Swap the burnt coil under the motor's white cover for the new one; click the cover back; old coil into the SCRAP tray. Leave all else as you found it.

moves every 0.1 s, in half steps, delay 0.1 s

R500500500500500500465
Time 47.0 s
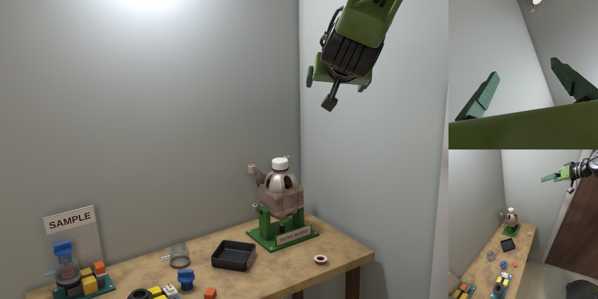C519 R560555518507545589402487515104e576446381

R498506504499508508500
R497514510496520521500
R495524516493530533500
R494530522492538542500
R491532525490542546500
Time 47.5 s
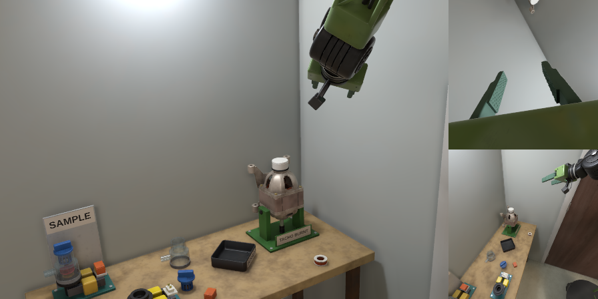C519 R559558520512549586408473528069e574447385

R490534523491544547500
R490532523491544547500
R488534524491544547500
R488534527493544546500
R487536525493544546500
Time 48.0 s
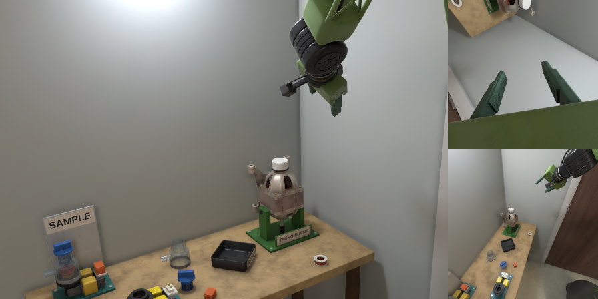C519 R556568528521566573453442566069e569450397

R487536525493544546500
R485536527494544548500
R485538529494546548500
R483540531493546546500
R480540533494544545500
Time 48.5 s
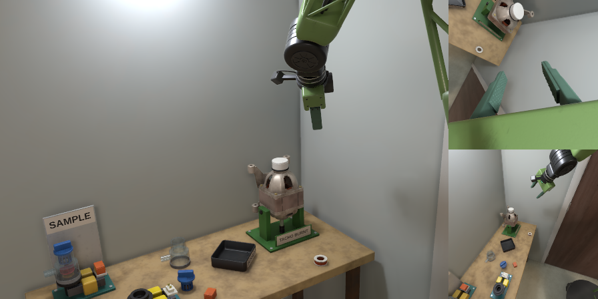C519 R552578535517579559513439578069e566455410

R478540534495544546500
R478542537495546546500
R477546543494546545500
R475550547494546545500
R472554552494546545500
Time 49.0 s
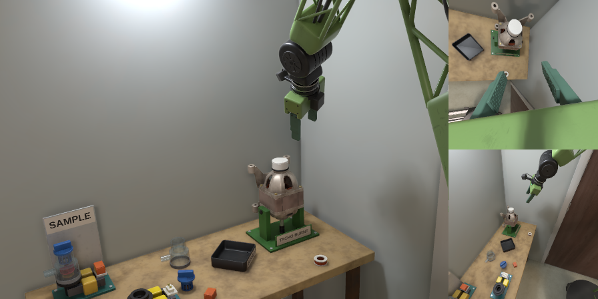C519 R546590546504587550568461562069e565462425

R470560559496546544500
R467568568497544542500
R466570571498538534500
R470566569500528526500
R476554554502518516500
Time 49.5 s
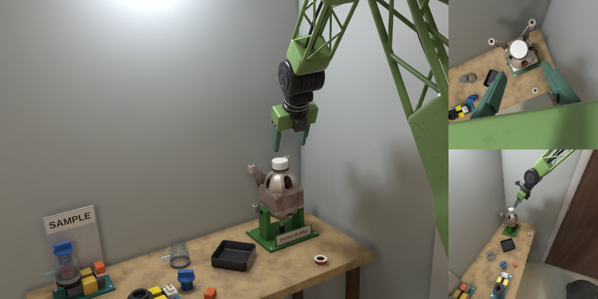C519 R537608564491588547596494528069e562475446

R485538539503510508500
R491520522502504503500
hold
hold
hold
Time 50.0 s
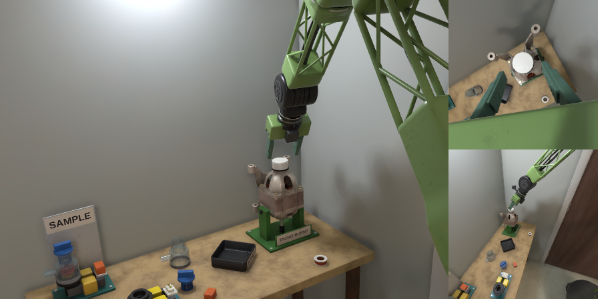C519 R534615572489587549598500522069e560483456

R498502501
R497514510
R496526518
R497536525
R497534525
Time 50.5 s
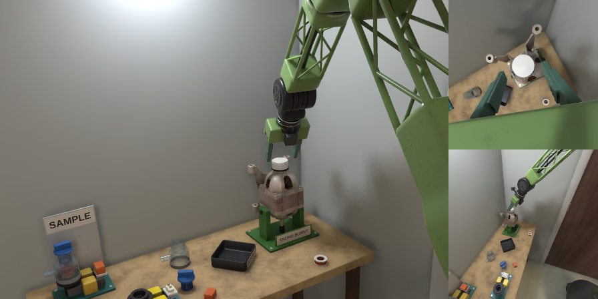C519 R533619574489587549598500522069e559486459

R497528520
R498522514
R498510507
hold
hold
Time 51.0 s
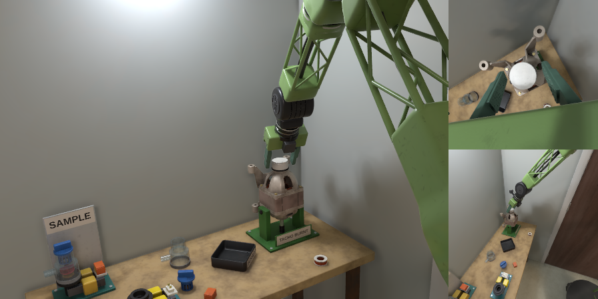C519 R533625578489587549598500522069e558491465

R500500500500500500465
hold
hold
hold
hold
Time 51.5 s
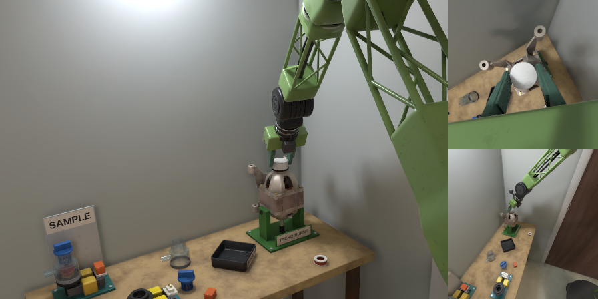C519 R533625578489587549598500522047e558491465

hold
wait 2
R501486502
R500470500
R502456493
R502464483
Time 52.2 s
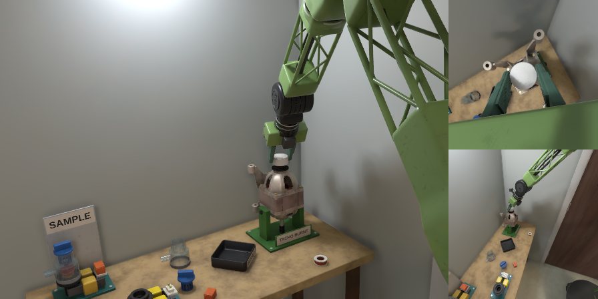C519 R533621578489587549598500522046e558490463

R504484459
R504506434500498500500
R503536422
R502562420498498501500
R500578424
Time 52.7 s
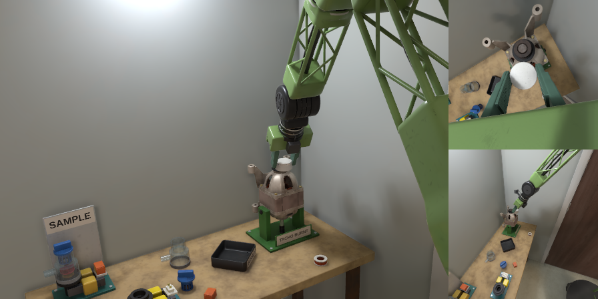C519 R534623563489586549597500523046e559483456

R500582432500498500500
R499588440
R499594446499498498500
R497598454
R498600464498498501500
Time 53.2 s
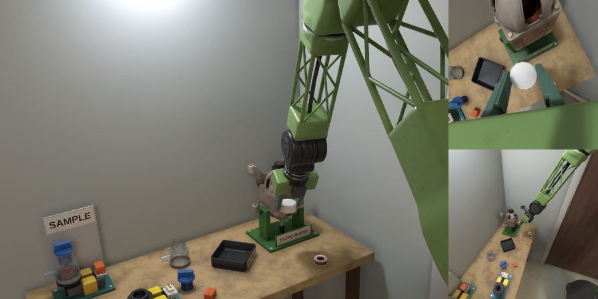C519 R534644547488586549597500524046e555489461

R497604477
R497602490500498500500
R496590501
R496572508
R498550507
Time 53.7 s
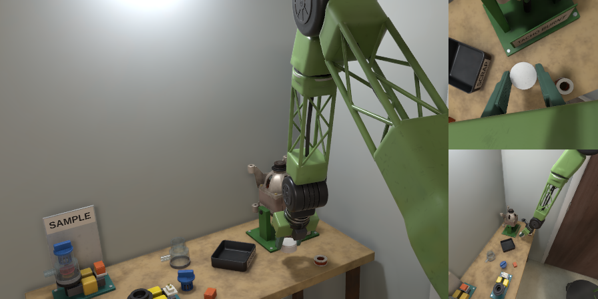C519 R533674542487587548597500526046e550507477

R498534504
R500520500
R500516500
R500508500
hold
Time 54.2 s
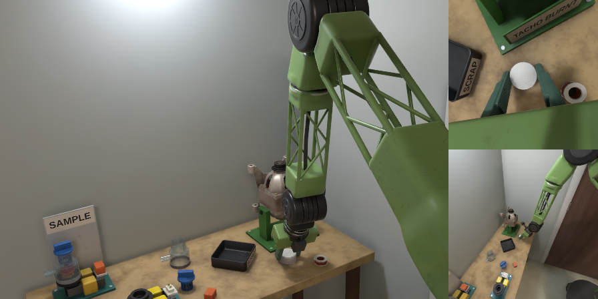C519 R533681543487587548597500526046e548515483

hold
R500500500
hold
hold
hold
R500500500500500500512
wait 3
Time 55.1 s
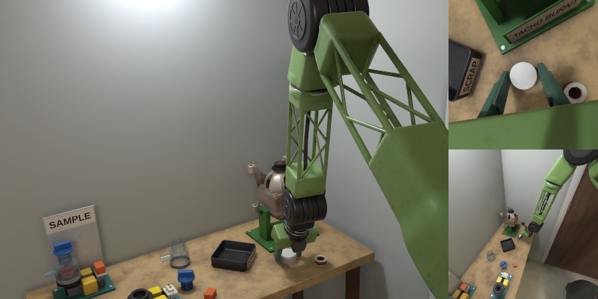C519 R533681542487587548597500526058e548515483

R500492497
R503474488
R507452482
R508438484
R508426497497502500500
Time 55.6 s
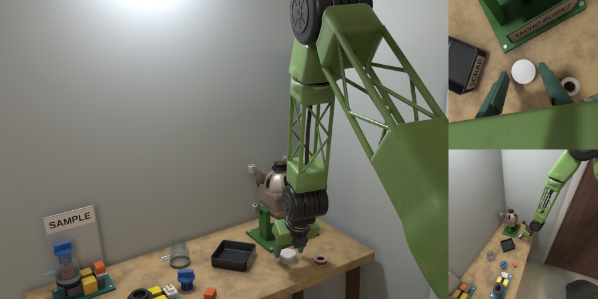C519 R533676540487587548597500526058e549509479

R505412514
R505402529497502500500
R505402542496502498500
R504406548496502498500
R501410554497502500500
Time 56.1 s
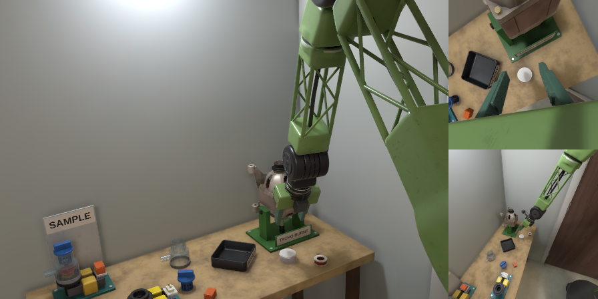C519 R535651545489588546597500524058e555492465

R501412560497502500500
R499416564497502500500
R498424570497502500500
R497436575497502500500
R495460572
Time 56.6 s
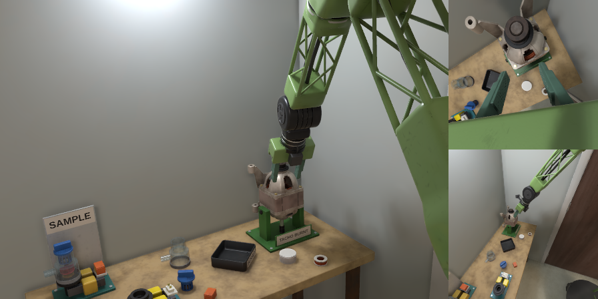C519 R535627562490589544597500522058e559485458

R494490560
R493512546500500500500
R493522533
R494518522
R499508511
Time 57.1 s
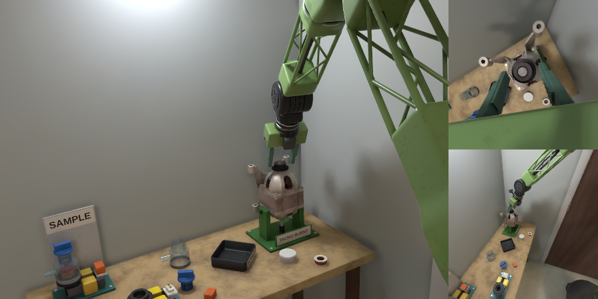C519 R533624576490590542598500522058e558492465

R500504503
hold
hold
R500500500500500500471
hold
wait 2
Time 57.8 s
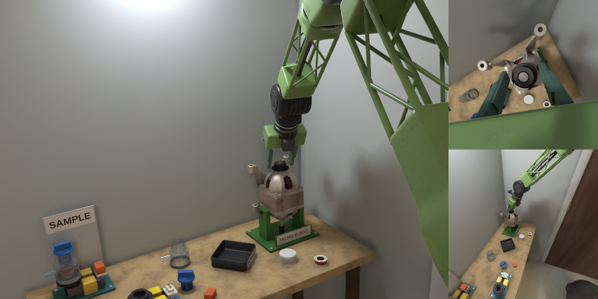C519 R533626578490590543598500522058e558493467

hold
hold
hold
hold
hold
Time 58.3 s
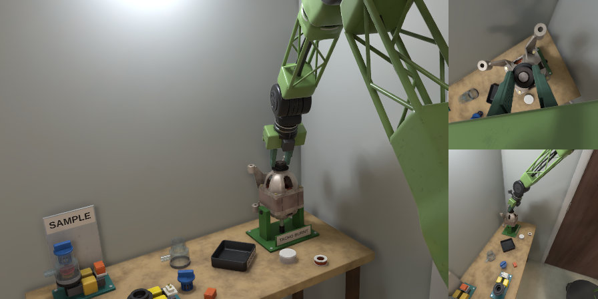C519 R533626578490590543598500522034e558493467

R500500500500500500494
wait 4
R500486500
R500472500
R499464496
R495468491
R482478473500498500500
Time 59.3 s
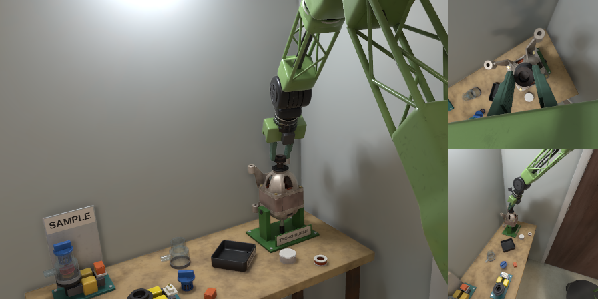C519 R532620578490590543598500522034e558490464

R467494454500494500500
R455522444500492500500
R445546441500492500500
R442560444500492500500
R443564445500490500500
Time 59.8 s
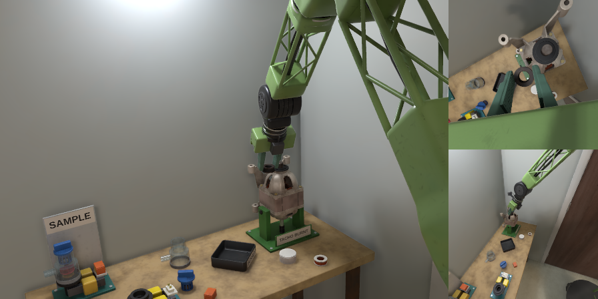C519 R521625565488590542596500528034e553487459

R447570450500490500500
R448572452500492500500
R449574456498492501500
R448576459497492500500
R452582464499492498500
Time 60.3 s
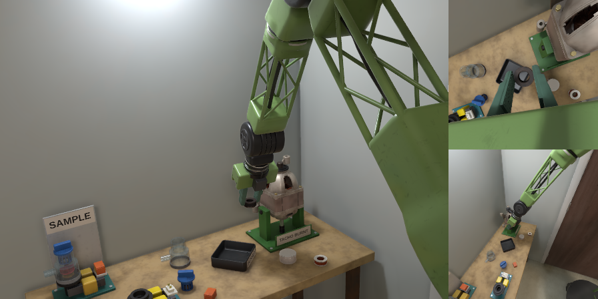C519 R507645551484590541593500536034e542493462

R453582468500492500500
R458580475500494500500
R464574480500496500500
R475554491
R486534498500498500500
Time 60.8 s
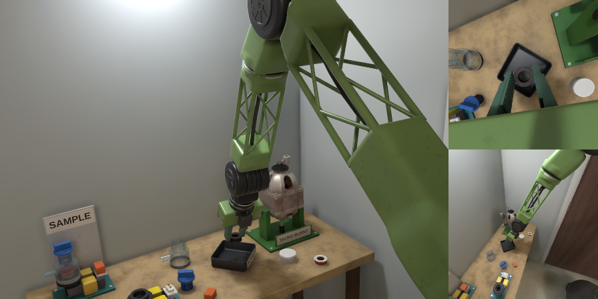C519 R495667544482590540591500541034e529506469

R494516499
hold
hold
hold
hold
R498524504
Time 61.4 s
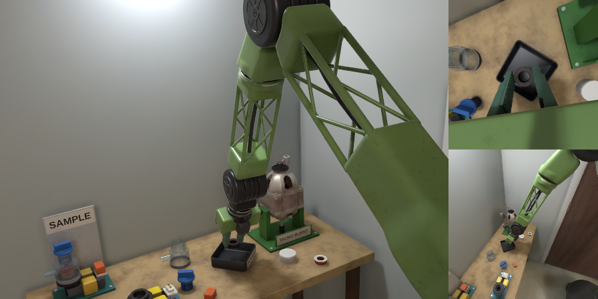C519 R494670544482590540591500541034e527509472

R496548508
R496552508
R498536501501500502500
R498524501
R500518500
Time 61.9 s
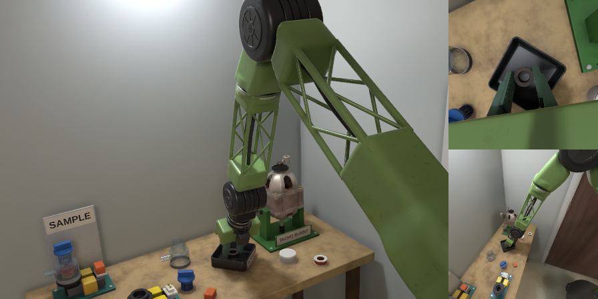C519 R494679545482590540591500541034e525517477

R500508500
hold
hold
R500500500
hold
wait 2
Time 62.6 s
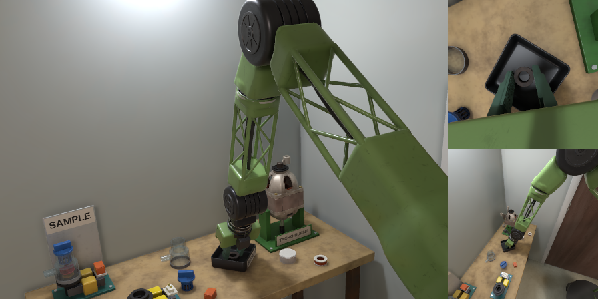C519 R494681545482590540591500541034e525519478

R500500500500500500510
hold
hold
hold
R500492497
R504472489
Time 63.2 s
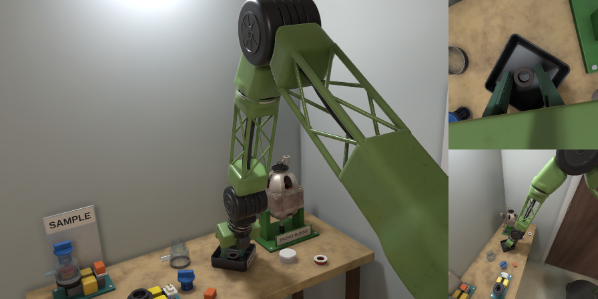C519 R494681545482590540591500541044e525519478

R509454483
R514452482
R528458481500502500500
R559466475500506500500
R585474475503510500511
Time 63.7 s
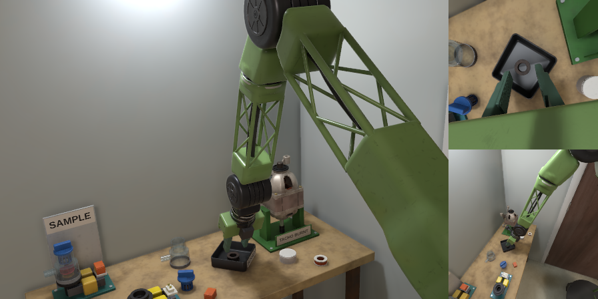C519 R497671541482590540591500541044e529509472

R598488480503512500500
R603498484503512500500
R606504487503514500500
R605508490503514500500
R605512490503514500500
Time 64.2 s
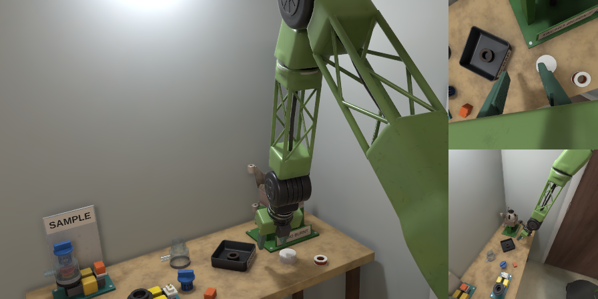C519 R524668536486588545595500530055e544502472

R604516491501516502500
R595520495503514500500
R579522497502512499500
R554520499500508500500
R532516498500504500500
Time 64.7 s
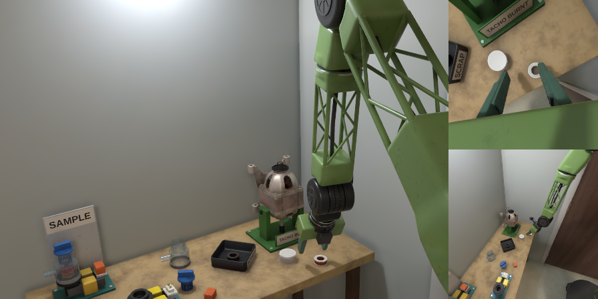C519 R551672534491587548598500518055e561504478

R513508500502502499500
hold
R500498500
hold
hold
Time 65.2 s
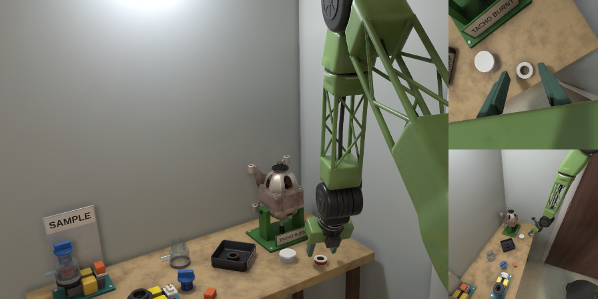C519 R555674534492587549599500516055e563506480

R500518507
R501534514
R499536516
R499526508
R499514506
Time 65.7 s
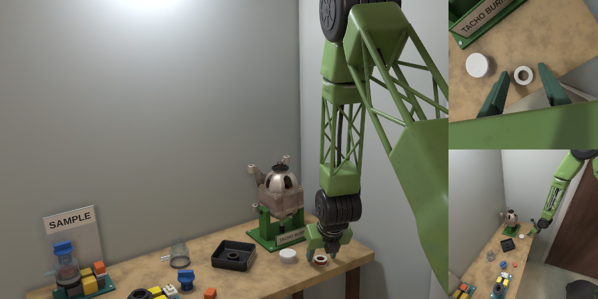C519 R555680536492587549599500516055e563511484

R500506503
hold
R500500500500502500474
hold
R500500500500500500500
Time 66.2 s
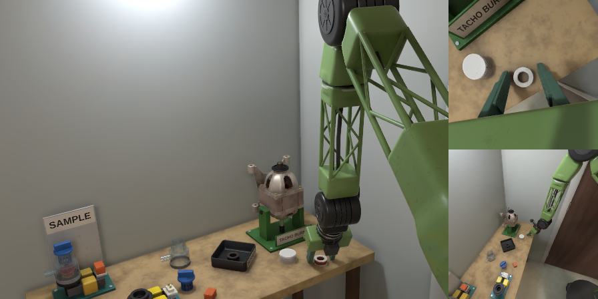C519 R555682537493587549599500515047e563513485

hold
hold
hold
R500500500500500500494
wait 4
R499474496
R498444494
R493418500500498500500
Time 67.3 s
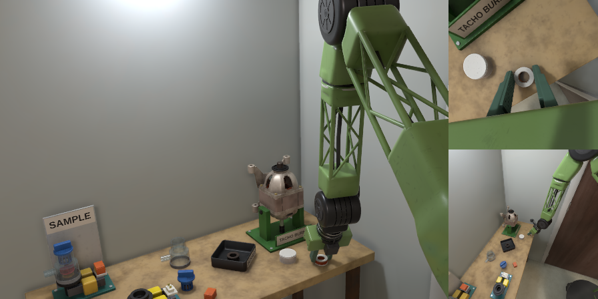C519 R555680537493587549599500515035e563511484

R487408513
R481404522500498500500
R478404530500498500500
R474410535500498500500
R472410539500496500500
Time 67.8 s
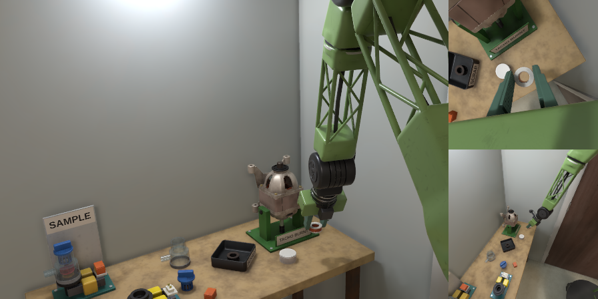C519 R551655541492587548599500517035e563493467

R471414545
R471418550500498500500
R468420557500496500500
R469426562
R467434568
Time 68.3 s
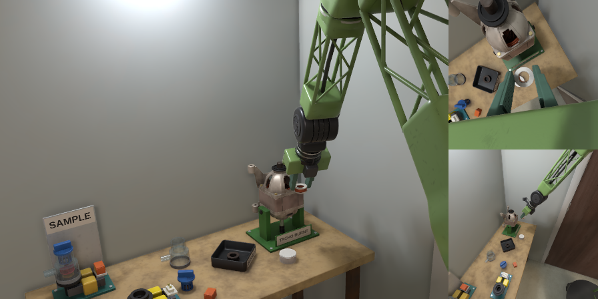C519 R543631554490587548598500520035e562483456

R466444574503498500500
R469464577
R473484576501498502500
R482500559
R491506537
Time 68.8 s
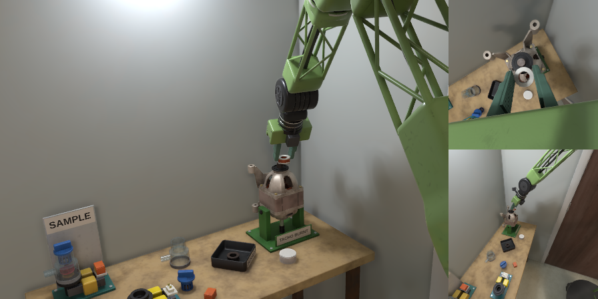C519 R534619574489587548598500522035e559486460

R495504516
hold
hold
R502498499
hold
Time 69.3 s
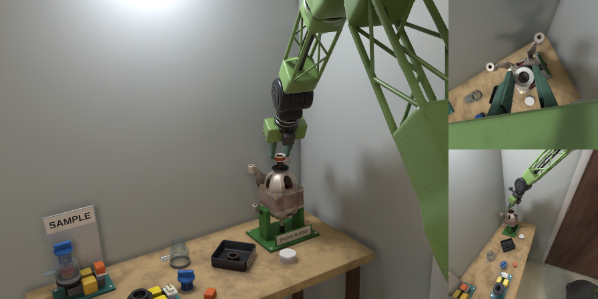C519 R532620579489587548598500522035e558489463

R500510500
R500518500
R500522500
R500520500
R500518500
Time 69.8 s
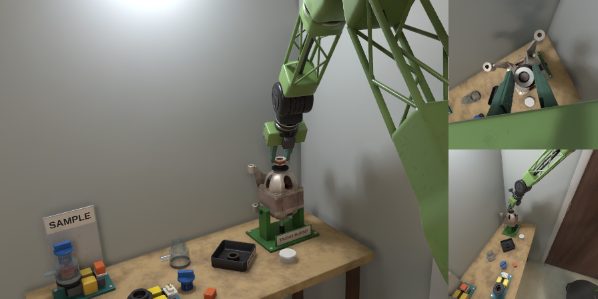C519 R533623579489587548598500522035e558491464

R500516500
hold
R500504500
hold
hold
R500500500
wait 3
R500500500500500500512
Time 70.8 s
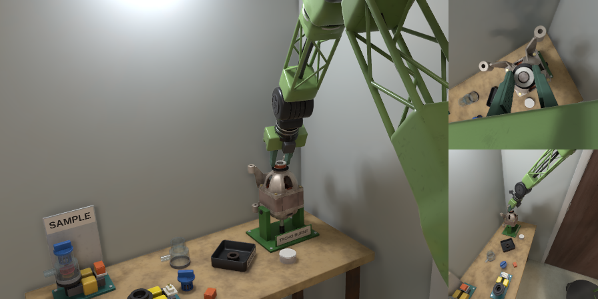C519 R533626579489587548598500522035e558492466

hold
hold
hold
R501496494
R505484481
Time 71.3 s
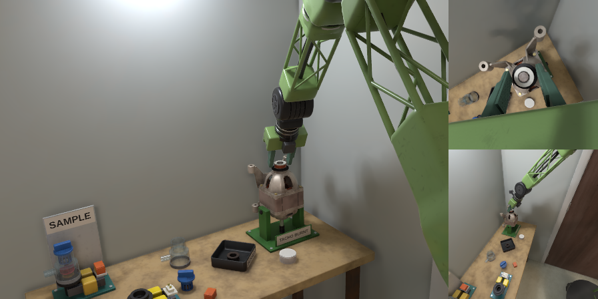C519 R533626579489587548598500522047e558492466

R509480463
R510488447
R507510437499500498520
R505538428499498498500
R503560425500498500500
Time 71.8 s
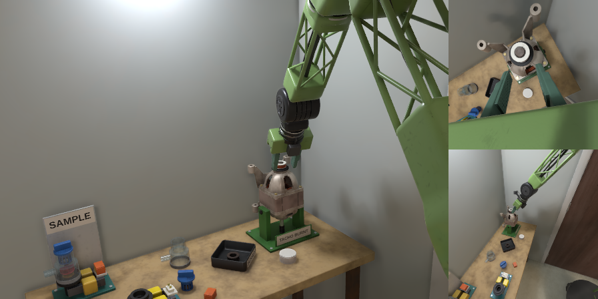C519 R535625565489587548598500522051e559485459

R502574430500498500500
R500580437
R499584443500498500500
R497588447
R496592452500498500500
